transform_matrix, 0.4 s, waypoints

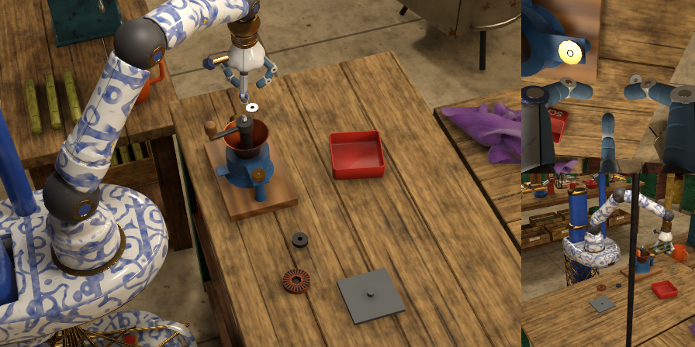R 494 275 934, -2 0 -100, 38 92 -1, 44, tips 0 -30 133, 26 15 132, -26 15 132. Base. Camera 179 -1192 2295, 15 66 -74, 96 -27 -5
matrix: -0.925 0.380 -0.021 0.494 0.380 0.925 -0.004 0.275 0.018 -0.011 -1.000 0.934; gripper: 0.044; thumb: 0.000 -0.030 0.133; index: 0.026 0.015 0.132; middle: -0.026 0.015 0.132
base: 0.000 0.000 0.000

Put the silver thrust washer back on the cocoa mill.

matrix: -0.925 0.379 0.002 0.516 0.379 0.925 0.010 0.349 0.002 0.010 -1.000 0.831
